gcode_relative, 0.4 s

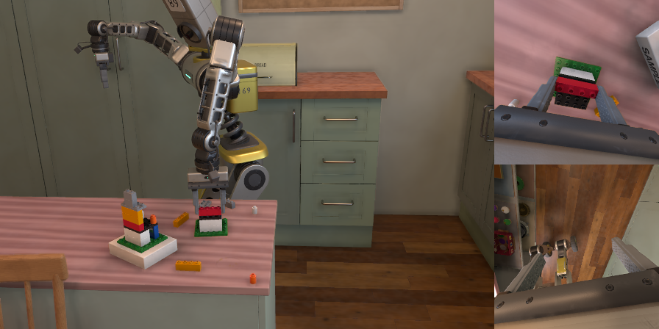R 389 -309 304, 0 0 -100, 0 -100 0, 110. L 180 505 76, 0 0 -100, 96 -27 0, 62. Base. Camera 484 1821 725, -28 -89 -36, -95 31 -3

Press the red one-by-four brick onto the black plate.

T2 G91 G1 X0.3 Y-0.4 Z-5.4 A0.0 B0.0 C0.0 S52.7
